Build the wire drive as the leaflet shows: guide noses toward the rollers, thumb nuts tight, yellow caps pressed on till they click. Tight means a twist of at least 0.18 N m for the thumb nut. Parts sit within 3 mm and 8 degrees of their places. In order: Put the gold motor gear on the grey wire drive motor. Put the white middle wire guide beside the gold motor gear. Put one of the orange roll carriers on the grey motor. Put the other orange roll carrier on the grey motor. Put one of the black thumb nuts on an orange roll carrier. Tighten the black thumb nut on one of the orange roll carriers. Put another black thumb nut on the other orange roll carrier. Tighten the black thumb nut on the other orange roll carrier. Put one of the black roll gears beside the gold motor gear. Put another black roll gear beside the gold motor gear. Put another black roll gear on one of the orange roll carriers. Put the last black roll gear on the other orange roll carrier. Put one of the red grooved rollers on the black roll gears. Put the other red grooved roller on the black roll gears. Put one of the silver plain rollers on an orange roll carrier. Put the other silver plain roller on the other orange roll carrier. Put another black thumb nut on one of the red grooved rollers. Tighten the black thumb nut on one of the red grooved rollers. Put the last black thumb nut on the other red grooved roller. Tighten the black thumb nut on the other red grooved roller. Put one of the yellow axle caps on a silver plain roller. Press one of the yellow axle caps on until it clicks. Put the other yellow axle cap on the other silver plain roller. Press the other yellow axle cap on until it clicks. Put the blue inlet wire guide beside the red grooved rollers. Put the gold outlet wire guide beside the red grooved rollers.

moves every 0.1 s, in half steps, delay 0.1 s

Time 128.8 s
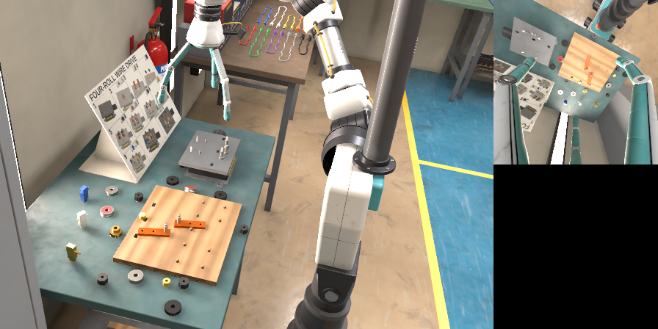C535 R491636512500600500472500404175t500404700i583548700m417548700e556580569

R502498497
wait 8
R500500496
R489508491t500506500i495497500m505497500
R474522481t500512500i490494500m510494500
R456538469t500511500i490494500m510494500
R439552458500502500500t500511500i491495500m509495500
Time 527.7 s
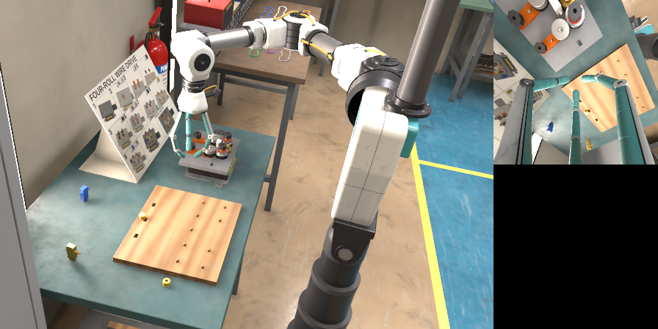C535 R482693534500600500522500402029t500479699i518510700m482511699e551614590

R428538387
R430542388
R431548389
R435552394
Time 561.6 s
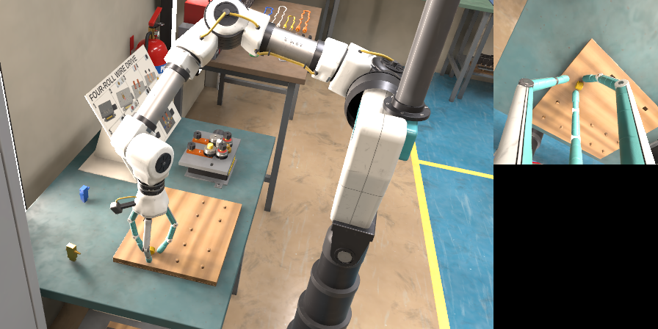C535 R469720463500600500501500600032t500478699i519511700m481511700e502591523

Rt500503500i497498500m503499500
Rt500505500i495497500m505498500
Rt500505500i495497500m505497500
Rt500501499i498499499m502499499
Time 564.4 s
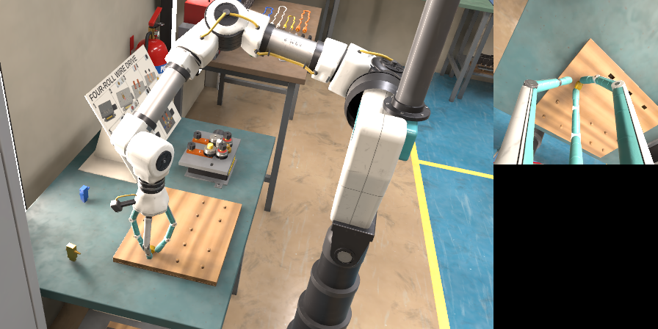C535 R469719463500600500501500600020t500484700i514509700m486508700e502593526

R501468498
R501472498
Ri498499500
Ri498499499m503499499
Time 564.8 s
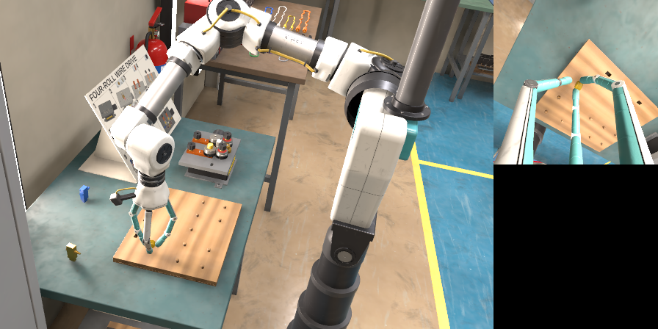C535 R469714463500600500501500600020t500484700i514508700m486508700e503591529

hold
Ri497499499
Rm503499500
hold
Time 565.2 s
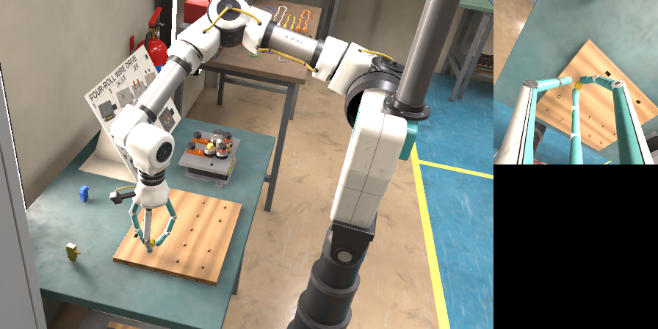C535 R469714463500600500501500600019t500484700i514508699m486508699e503591529

R502500501490500501500
R501502506476502501500m503499499
R501504510464502500500
R501506513457504501500
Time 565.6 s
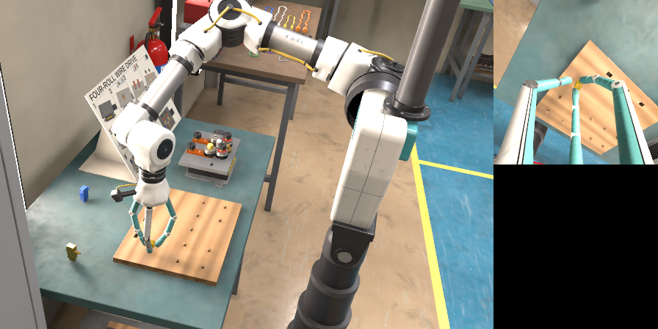C535 R469714463500600493502507600019t500484700i514508699m486507700e504592532

R501506513455504499500
R501508513452504500500
R501508510452504500500i496499500
R502510511452504500500m503500499
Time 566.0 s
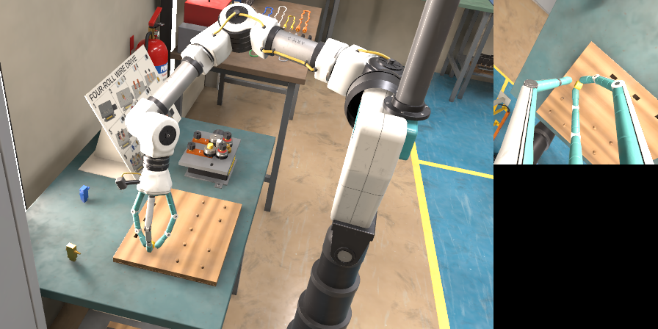C535 R469715463500593465504535593019t500484700i514508700m486507700e513606555

R501510510452504500500
R501510510452504500500
R500510512452504500500i496499499
R501512510453502498500
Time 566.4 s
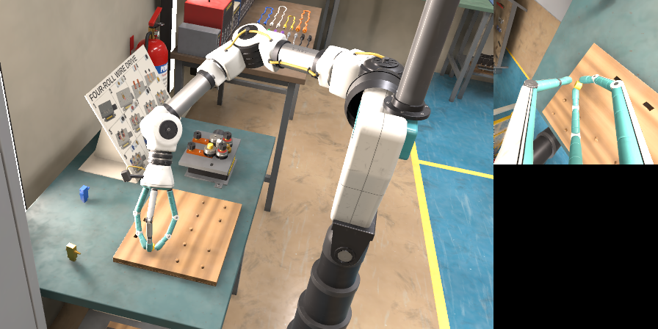C535 R469716464499581441506559581019t500484700i514507700m486508700e524624568

R501512510453502498500
R501512510453502498500i497500498m503500498
R501514510453504498500
R502514508453504498500m504500499
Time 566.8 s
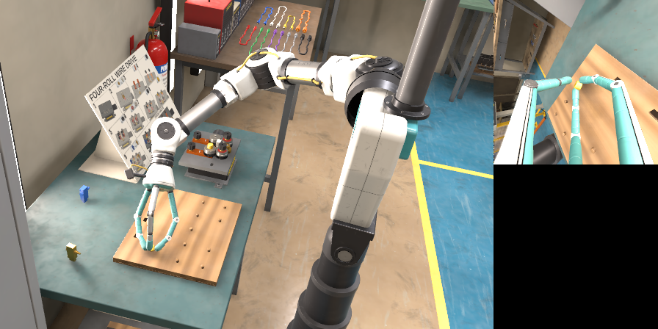C535 R469717464500565424507575565019t500484700i513507699m486508699e533637573

R500510507464504500500
R501506503e526542500
R500500500
hold
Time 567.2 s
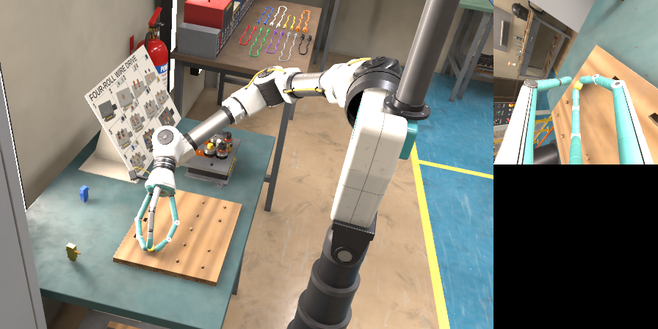C535 R469718465498550413508586550019t500484700i514508699m486508699e541651573

Ri496500499
hold
hold
hold
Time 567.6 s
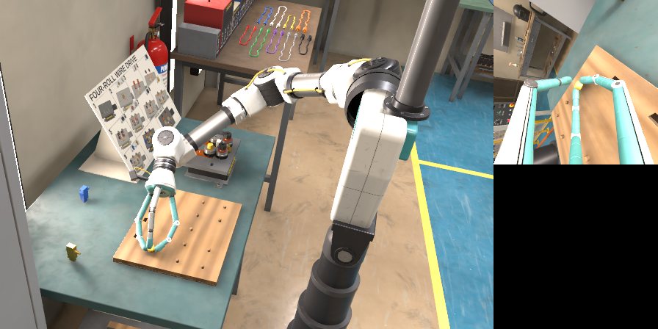C535 R469718465498550413508586550019t500484700i514508699m486508699e541651573

R502500497
R502504497i496499500m504499500
R501508498
hold
Ri496499499
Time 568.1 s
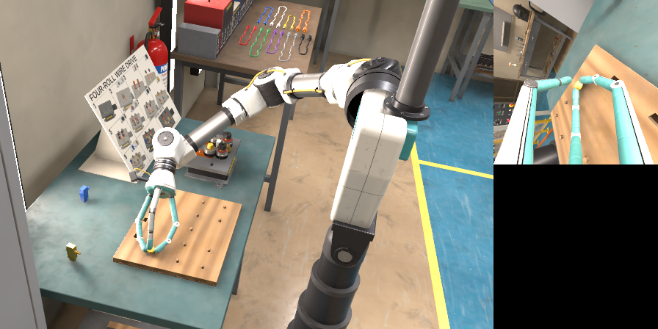C535 R469719465498550413508586550019t500484700i514508700m486508700e541651573

R502500497
hold
Rm504499499
Ri496499498m504499498
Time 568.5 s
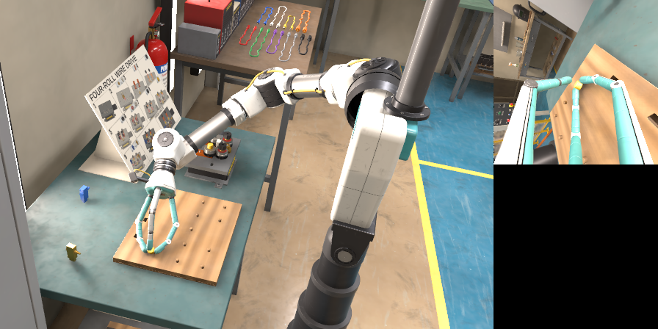C535 R469719465498550413508586550019t500484700i514508700m486508700e541652573

hold
Rt500495500i500502499m500502499
Rt500492500i504504499m496505499
Ri505504499m495505499
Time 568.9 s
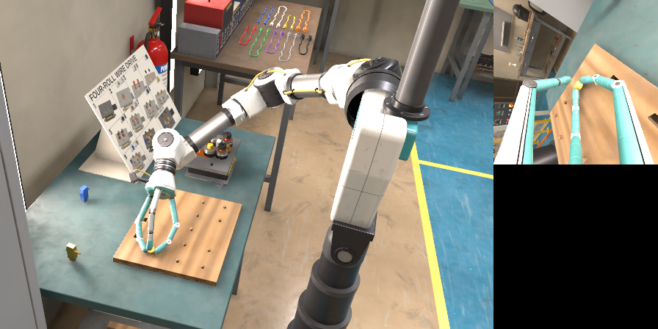C535 R469719465498550413508586550022t500481700i514508699m486509699e541652573

Ri506505500m495503500
Ri506504501m497500501
Ri506505502
hold
Ri505505502
Ri506505502
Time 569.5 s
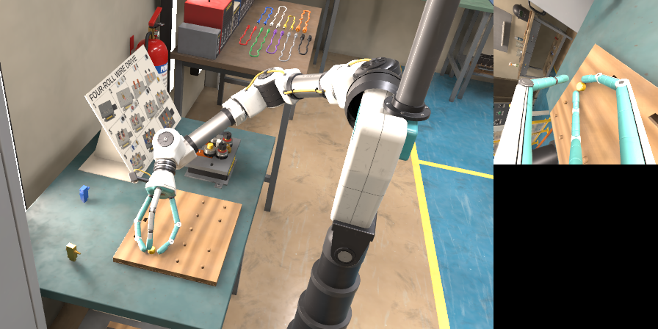C535 R469719465498550413508586550033t500476700i519510698m480512699e541652573

Ri506506502
R500498500
R500496504
R500492514i506507502
R502486523
R503484525
R503484521i501504501
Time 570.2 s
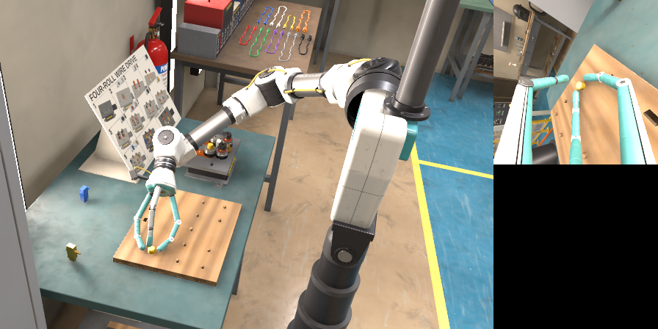C535 R469718468498550413508586550037t500476700i524515700m480512699e542650575

R501488513i498498500
Ri496496499
Ri496496499
hold
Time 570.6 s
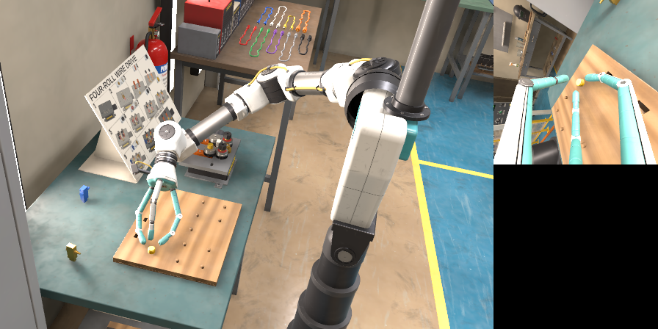C535 R469716470498550413508586550037t500476700i523514700m480512699e543649576

R501498498
hold
R502496497506500499500t500503500i497498500m502499500
R503490485536498500500t500505499i495496499m505497499e468454498
R504482472572496499500t500502500i498498500m501499500e428404487
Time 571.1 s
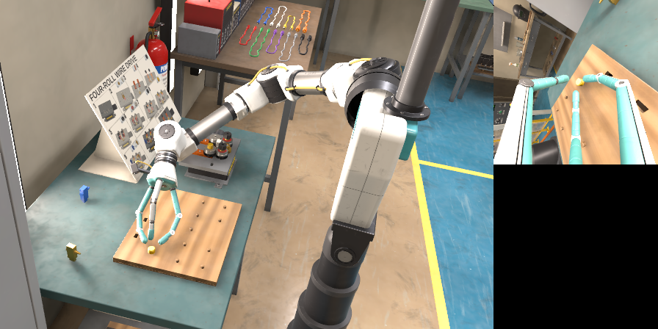C535 R469716470499551414509586551031t500478700i519511700m481511699e543649576

R501476462600496500500e382360454
R499478461613498502500e347324408
R496482462616500501500e334312355
R494486465619500501500e340332301
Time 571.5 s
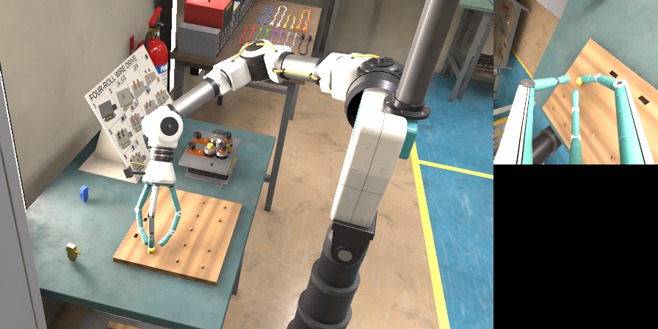C535 R470716466501591458507542590029t500479700i518510700m482510699e520623564

R496488473597502501500e384386318
R497490486563502502500
hold
hold
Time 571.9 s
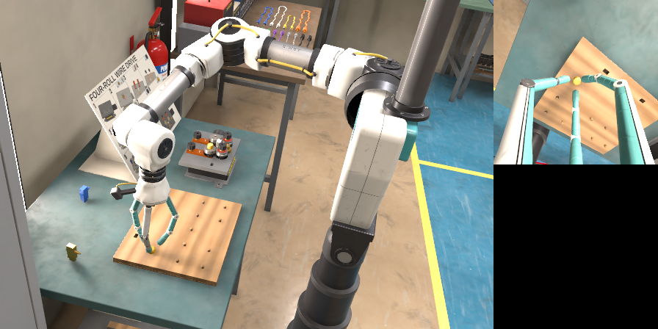C535 R469715465500600498508502600029t500479700i518510700m482510699e506609542

R503498502
hold
hold
R503506495
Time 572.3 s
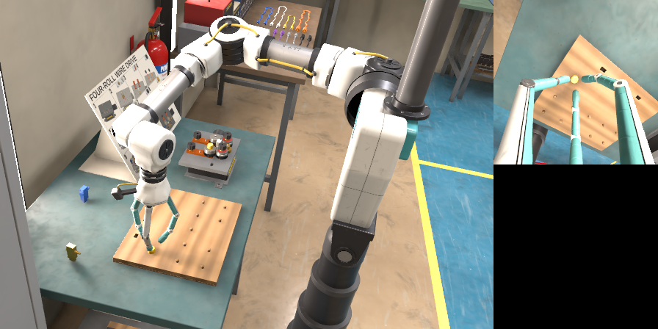C535 R469715467500600500508500600029t500479700i518510700m482510699e505608540

R502514497
R502524497
R501526498
R501522498
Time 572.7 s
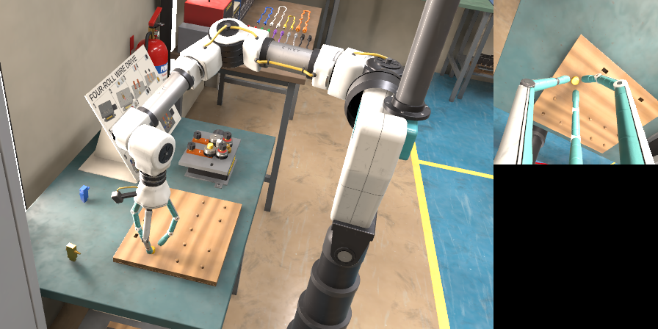C535 R469718466500600500508500600029t500479700i518510700m482510699e505610540

R501516498
hold
hold
hold
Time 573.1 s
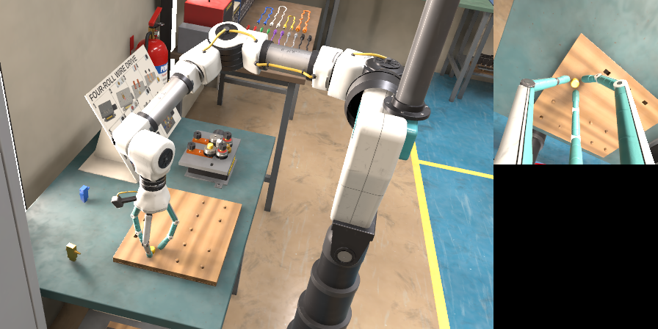C535 R469720466500600500508500600029t500479700i518510700m482510699e505611539

Rt500501500i499500500
Rt500506500i495497500m504498500
hold
Rt500506500i495497500m504498500
Rt500506500i495497500m504498500
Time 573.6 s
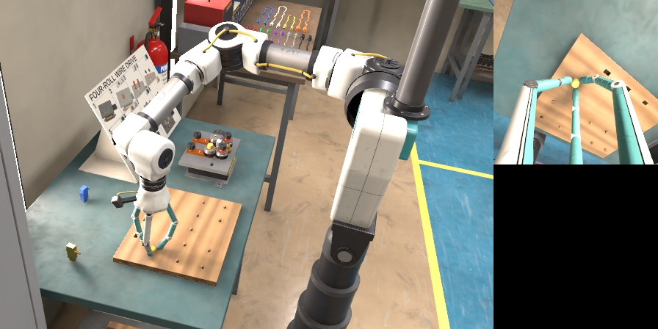C535 R469720466500600500508500600019t500485700i513507700m485509699e505611539

Rt500506500i495497500m504498500
Rt500502499i498499499m501499499
Rt500506497i492495496m507495497
Rt500510496i486492494m513492495
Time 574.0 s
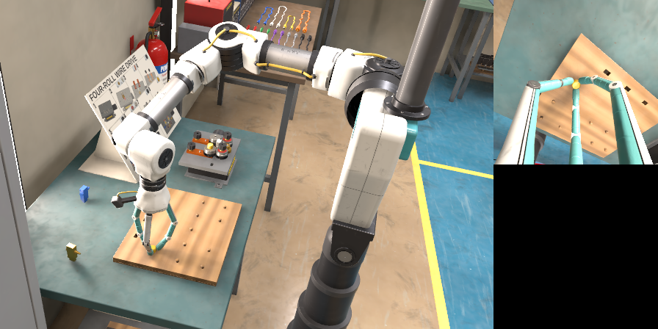C535 R469720466500600500508500600015t500488700i511507700m486508700e505611539

Rt500513495i484490493m516491494
hold
hold
R504480505t500511496
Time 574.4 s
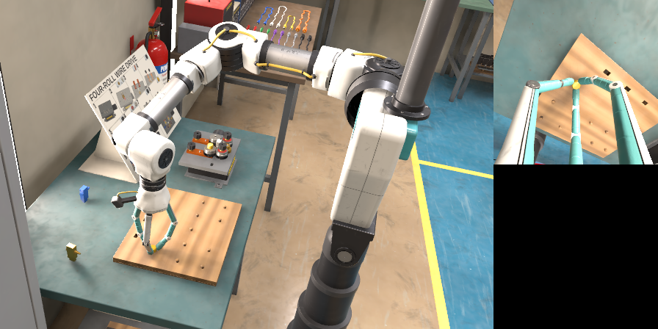C535 R469720466500600500508500600012t500489699i510506699m487508699e505611539

R507460514
R515442543
R524434573
R530434601
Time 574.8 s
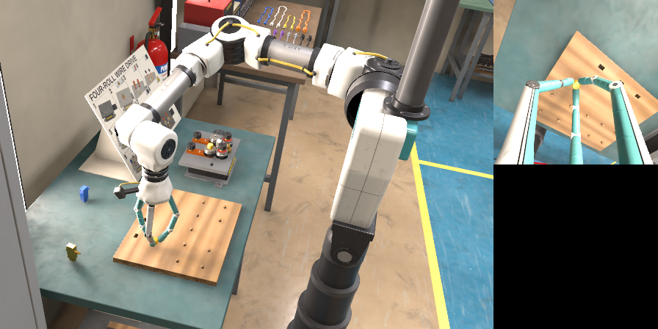C535 R471713472500600500508500600012t500489699i510506699m487508699e508606546

R535438615501500498500
R538444625e575458606
R541448629
R541454631
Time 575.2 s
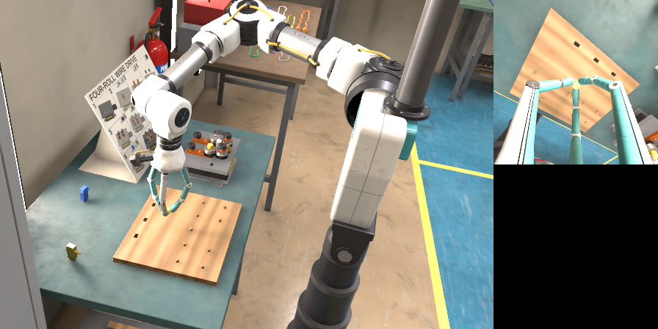C535 R476705490500600500508500600012t500489699i510506699m487508699e516601559

R539456630
R539462630
R541464631e608486587
R542468634e614488581
